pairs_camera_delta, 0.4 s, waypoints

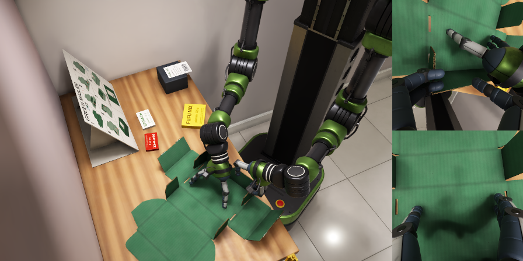R 46 226 1272, -30 80 52, -75 -54 39, 126, tips 0 -76 144, 12 74 147, -12 76 146. L 165 178 1217, -38 36 85, -68 -73 0, 45, tips 0 32 129, 12 -29 130, -12 -30 130. Base. Camera 1158, -1 -62 -79

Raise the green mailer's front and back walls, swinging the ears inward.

R: position x=+1 y=+3 z=+12 rotation rx=+1.6 ry=-1.0 rz=-0.2 grip=-7 thumb thumb_x=+0 thumb_y=+9 thumb_z=+4 index index_x=+0 index_y=+0 index_z=+0 middle middle_x=+0 middle_y=-8 middle_z=+3 | L: position x=+35 y=+5 z=-32 rotation rx=+0.0 ry=-3.0 rz=+1.3 grip=-16 thumb thumb_x=+0 thumb_y=-11 thumb_z=-1 index index_x=+0 index_y=+8 index_z=+0 middle middle_x=+0 middle_y=+8 middle_z=+0 | base forward=+0 left=+0 turn_left=+0.0
